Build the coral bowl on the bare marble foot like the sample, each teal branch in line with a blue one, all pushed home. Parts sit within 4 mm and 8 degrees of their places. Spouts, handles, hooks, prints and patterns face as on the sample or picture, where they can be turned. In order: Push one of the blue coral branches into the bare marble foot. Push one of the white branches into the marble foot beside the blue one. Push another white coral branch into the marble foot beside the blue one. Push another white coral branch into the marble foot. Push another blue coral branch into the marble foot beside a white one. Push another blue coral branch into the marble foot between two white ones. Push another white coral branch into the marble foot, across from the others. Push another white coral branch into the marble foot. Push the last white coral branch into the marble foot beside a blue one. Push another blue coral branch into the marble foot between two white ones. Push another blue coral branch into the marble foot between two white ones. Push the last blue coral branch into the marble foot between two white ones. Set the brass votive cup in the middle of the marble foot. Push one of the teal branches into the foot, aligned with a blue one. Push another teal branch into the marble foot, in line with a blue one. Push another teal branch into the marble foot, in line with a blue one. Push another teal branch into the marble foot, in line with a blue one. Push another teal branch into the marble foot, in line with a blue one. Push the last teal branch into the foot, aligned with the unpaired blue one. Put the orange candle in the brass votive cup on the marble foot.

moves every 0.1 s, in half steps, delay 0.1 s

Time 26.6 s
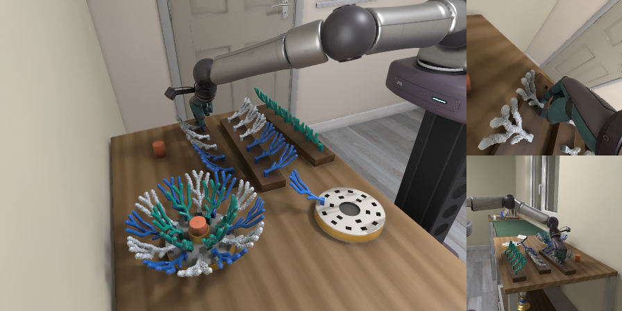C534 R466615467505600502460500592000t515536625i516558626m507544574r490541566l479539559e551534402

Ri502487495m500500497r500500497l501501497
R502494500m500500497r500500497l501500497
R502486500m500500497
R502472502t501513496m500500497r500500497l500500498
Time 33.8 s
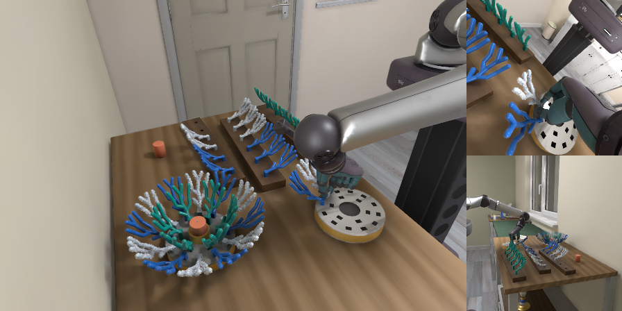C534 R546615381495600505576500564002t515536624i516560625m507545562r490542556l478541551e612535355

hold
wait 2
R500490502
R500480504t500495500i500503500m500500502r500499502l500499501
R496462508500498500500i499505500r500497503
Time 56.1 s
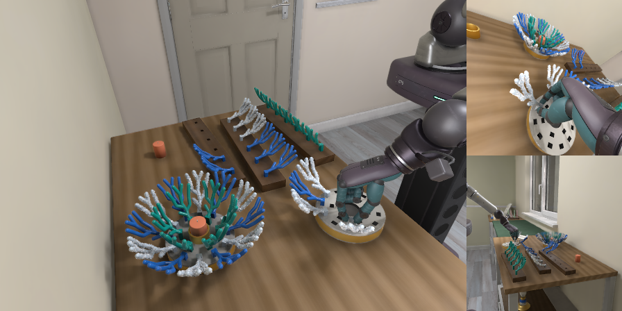C534 R551611357493599487406498533000t516537624i517557625m507545563r490543556l478542551e652507363

hold
R500508502t503521491i503479491r500500501
R502514502t504525489i504476489
R502522502
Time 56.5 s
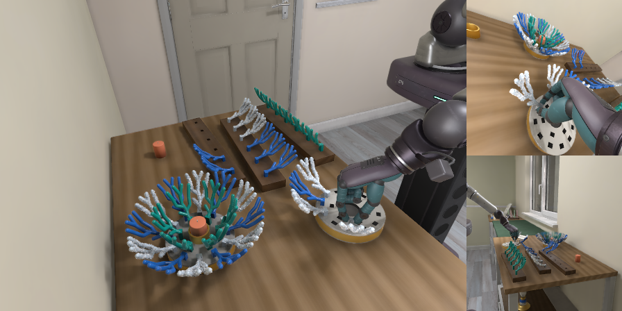C534 R551611357493599487406498533000t516537624i516557625m507545563r490543556l478542551e651507363

R502530502i505476489r499500500
R502536502
R502544502t502524490i505475489
R502546502
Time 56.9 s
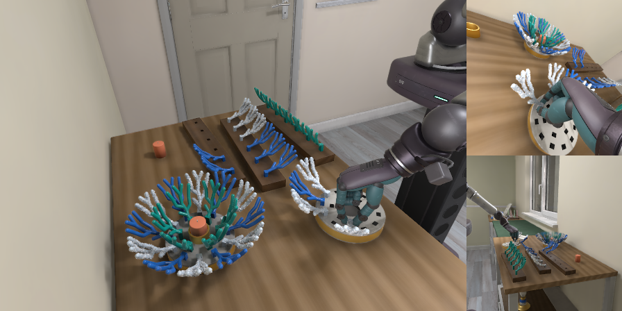C534 R551613357492599486406497533000t516538624i516557625m507545563r489543556l478542551e651508362

R502546500
R502540500
hold
hold
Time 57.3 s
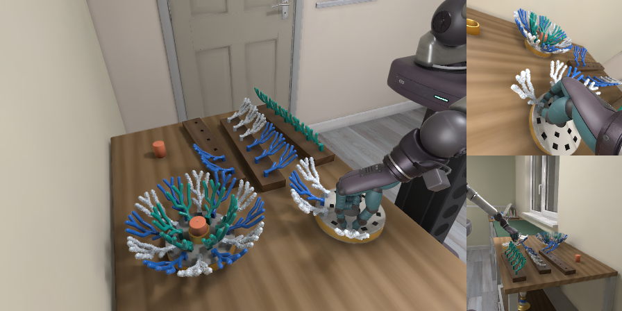C534 R551615357492599486406497533000t516538624i516557625m507545563r489543556l478542551e650510361

hold
R502512504
R502498504t502518493i504481492
R502494504t500506498i501493498
Rt500499500i499501500
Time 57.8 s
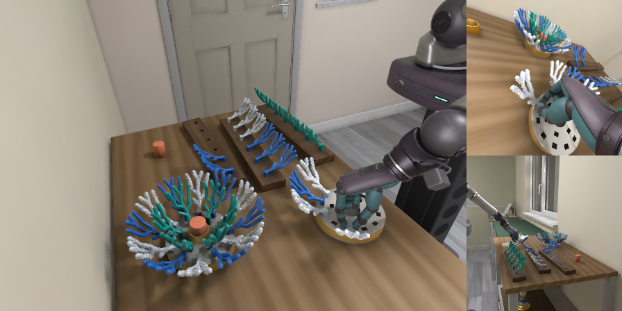C534 R551615357493599487406498533000t517537624i519558626m507545563r489543556l478542551e650509362

Rt499497500i497503500
Rt499497500
Ri499502500
hold
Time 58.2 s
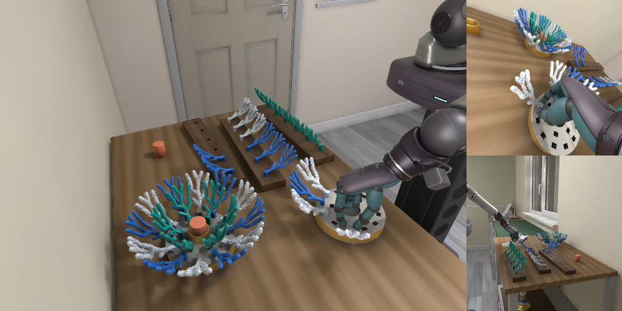C534 R551615357493599487406498533004t516534624i516561626m507545563r489543556l478542551e650509362

Rt500499500m500500502r500499502l500499501
Rt500498500m500498504r500498503l501498503
Rm500497506r501497505l501498506
Rm499500505r500499506l501499503
Rm499500504
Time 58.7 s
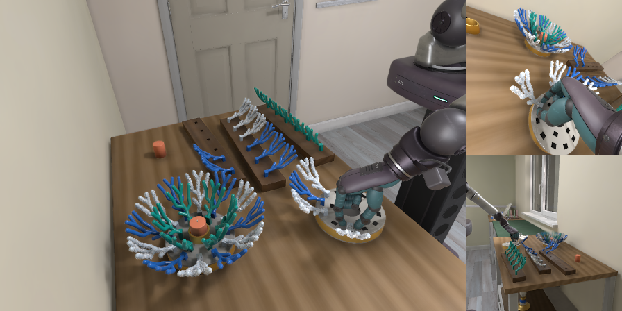C534 R551615357493599487406498533005t515532624i515562626m507543568r490540560l478540555e650509362

Rt500499500r500500504l500500502
Rm500500502r500500502
Rm500500502r500500502
Rm500500502r500500501l500500502
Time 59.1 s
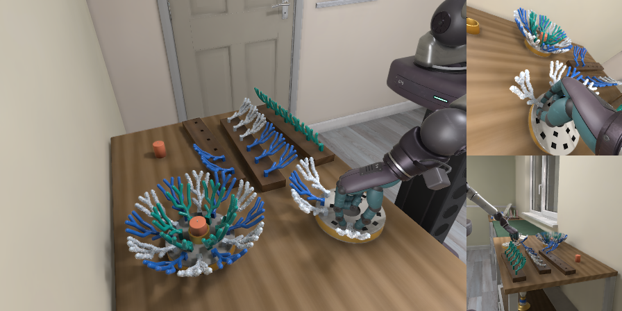C534 R551615357493599487406498533007t515531624i515562626m506543572r490541565l478540558e650509362

R500492502m500500502
R500482504m500500502
R494466510500502500500l501499501
R485452520502506500500t500497501i500503500
R465436539502510500500
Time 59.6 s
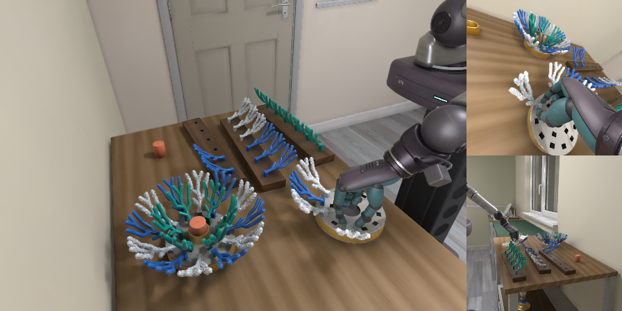C534 R551612358493599487406498533006t515531624i515562626m506543574r490540566l478539559e651507363

R448426557504516498500t500497500
R426422578504522498500
R413424594506530496500
R401436607508536496500e424500486
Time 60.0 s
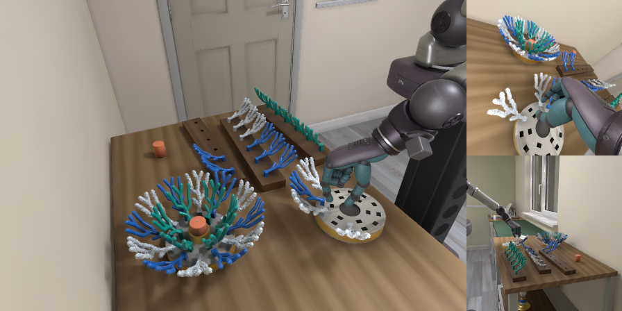C534 R542601366493599490409498541011t515528624i515565626m506543574r490540566l479539560e645501364

R395448615508542494500e411520478
R389464619510548494500e391538475
R387478623508552492500e373550477
R385488625508554492500
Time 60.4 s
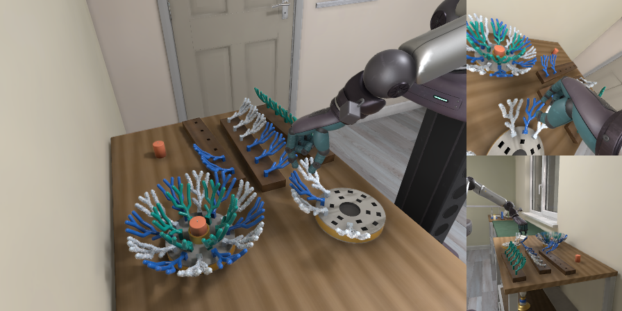C534 R526593384495600495421499561011t515528624i515565626m506543574r490540566l479539560e629505361

R385494627508552490500
R385500625508550490500
R389508623506546490500
R395522615506542492500
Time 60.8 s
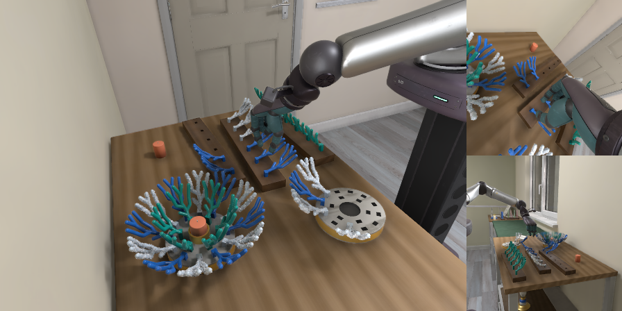C534 R508592403500600500441500580011t515528624i515565626m506543574r490540566l479539560e605513361

R405536607504534494500
R422548588504526496500e385564541
R438554572502518496500e411562536
R457550551500512498500e435548530
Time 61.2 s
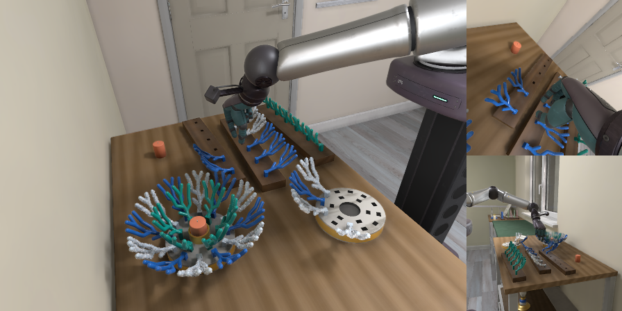C534 R493598419504600502456500590011t515528624i515565626m506543574r490540566l479539560e585522368

R473540535e457536521
R485524520500504500500e476520513
hold
hold
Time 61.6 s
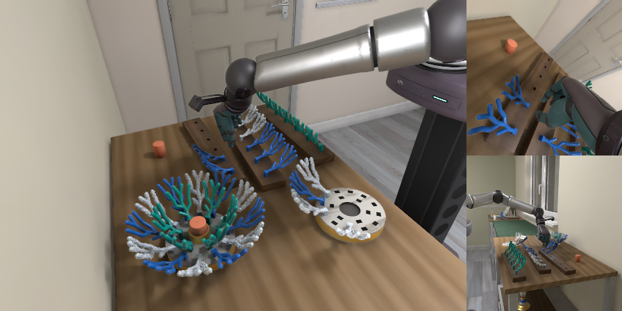C534 R488604424505600502460500592011t515528624i515565626m506543574r490540566l479539560e580527370

hold
hold
R498506502
R494514500
R488528496498500500500
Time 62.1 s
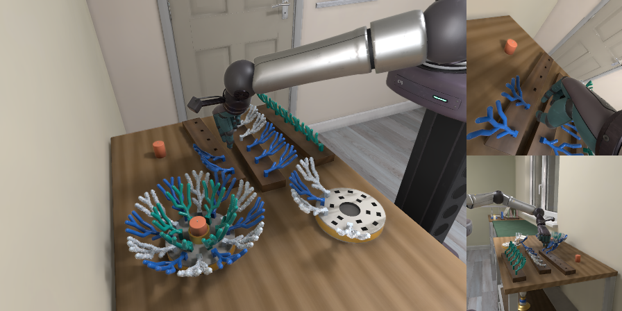C534 R488604424505600503460500592011t515528624i515565626m506543574r490540566l479539560e579527371

R484538494
R486544494
R488546496t500505500i500494500
R494538498
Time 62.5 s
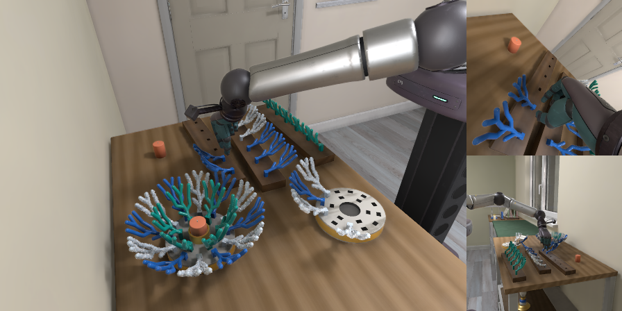C534 R486610423505600502461500592011t515528624i515564626m506543574r490540566l479539560e577532372

R496528500i501493500
Rt500504500i501493500
Rt500504500i501494500
Ri500499499
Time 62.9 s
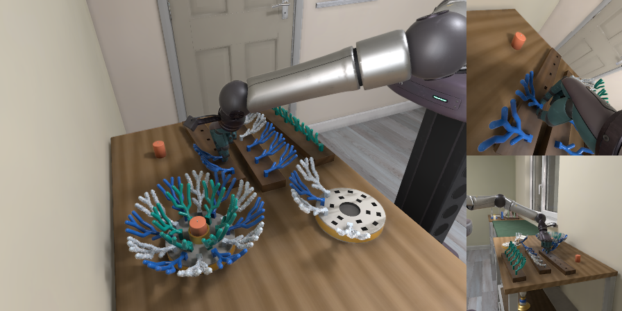C534 R485615423505600502461500592002t515533624i516557626m506543574r490540566l479539560e576534372

R502502500t500502499i501494498
Rt501508497i502488496m500500498r500500498l500501498
Rt501512496i503483494m500500497r500500497l501500497
Rt501514496m500500497
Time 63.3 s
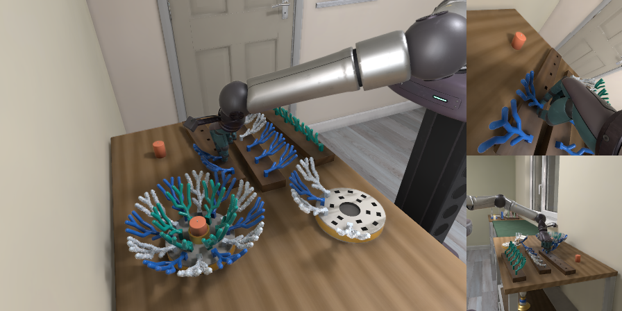C534 R485615423505600502461500592000t515534624i516556626m506543573r490540565l479539559e576534372

Rm500500497r500500497l501500497
R502498502t501514495m500500497r500500497
R502492502m500500497l500500498
R502480504m500500497r500500497l500500498
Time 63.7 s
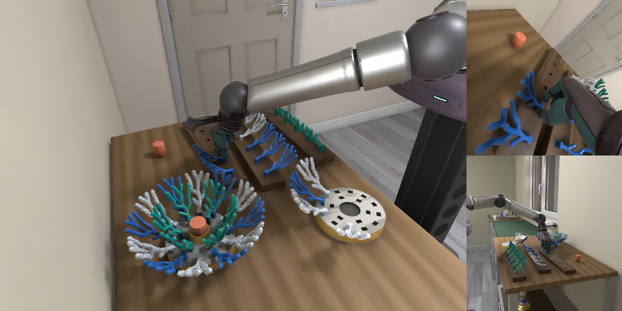C534 R485615423505600502461500592000t515534624i517555626m506543569r490540561l479539555e576534372

R500466504
R504450500500498500500m500500497r500501497l500501498
R512438492500494500500e520466489
R525426479500488502500e541456477
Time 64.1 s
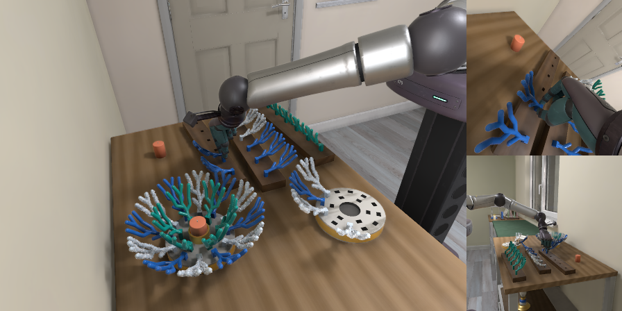C534 R485610422505600502460500592000t515534624i517555626m506543566r490540558l479540553e577529372

R545420463498482502500t503514496m500501498r500501498l500501498
R566418442498472502500
R588416424498464504500
R606422409498454504500m500501499r499502499l500501500
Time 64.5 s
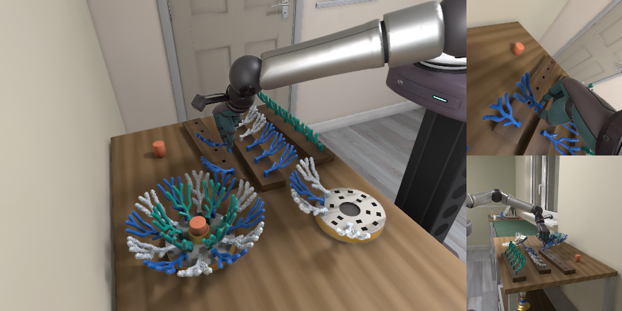C534 R492598416504600502451500587000t515534624i517555626m506544564r490541556l478541551e590519366

R615432401498446504500
R621448397498436504500e662400492
R625466393498428504500
R629480388496422504500
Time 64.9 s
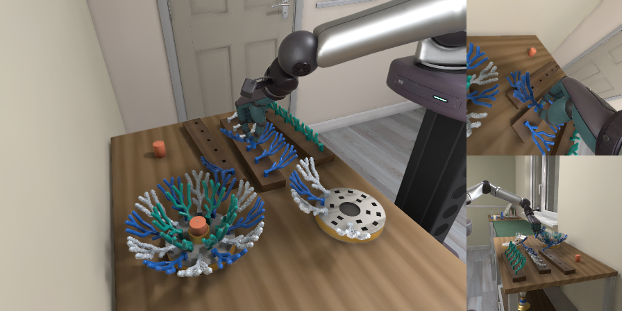C534 R509587400500600501427499568001t515534624i517555626m506545563r490543556l478542551e615502363

R631490388494420504500
R633496388494420504500
R633500388494422504500
R627508390494426504500
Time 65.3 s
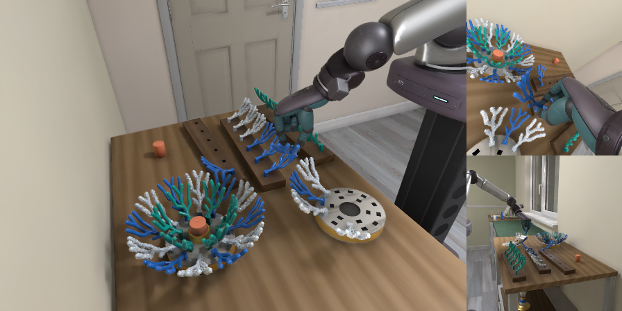C534 R529586382498600498405498532001t515534624i517555626m506545563r490543556l478542551e633485373

R619520397494434502500
R606540409494446502500
R590564421496458500500
R572580436496470500500
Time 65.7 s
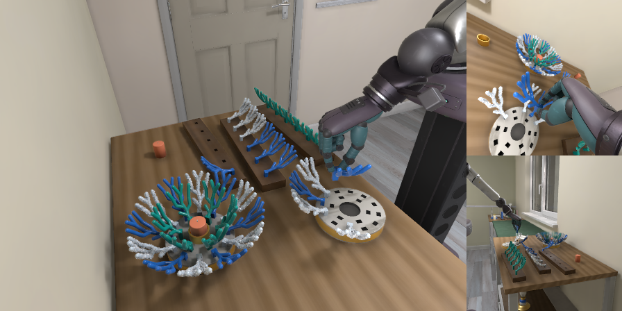C534 R547590366497600495400497497001t515534624i517555626m506545563r490543556l478542551e637476381

R557588450496480500500
R543582465498486500500
R531564475
R522544485498494498500t504514495
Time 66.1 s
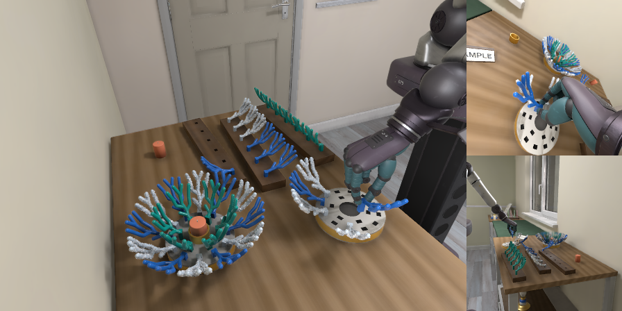C534 R556603358498600494401497486001t515534624i517555626m506545563r490543556l478542551e633480377

R512524494
hold
hold
hold
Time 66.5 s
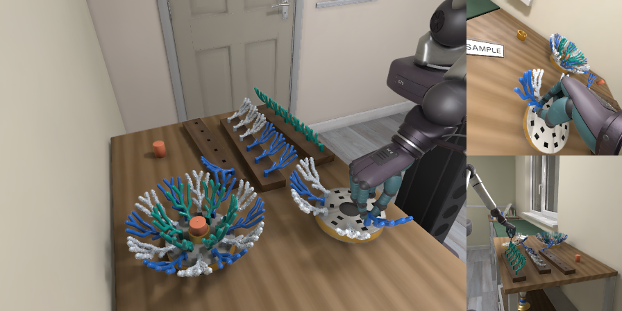C534 R558607356499600493401497484001t517534624i517555626m506545563r490543556l478542551e630481376

hold
R500502502502496502500
R500504502504494504500
R500510504504492506500
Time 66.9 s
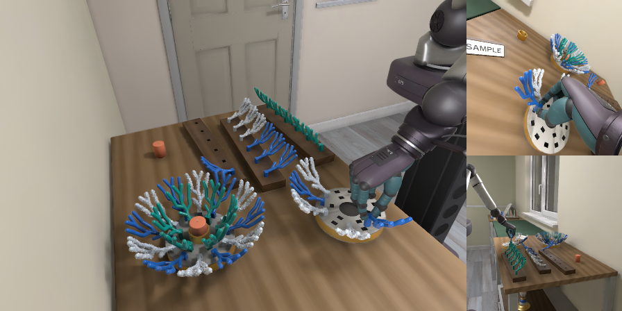C534 R558608356498600494402497482001t517534624i517555626m506545563r490543556l478542551e630482375

R500512504504492506500
R500514504
R500516504
R500514502
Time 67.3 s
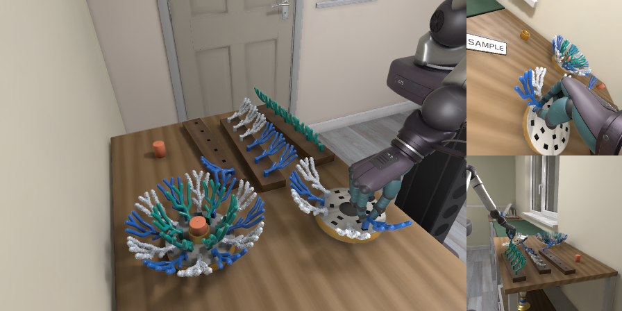C534 R558610356496600496402495479001t517534624i517555626m506545563r490543556l478542551e630483374

R500510502t501514496
hold
hold
R502502502
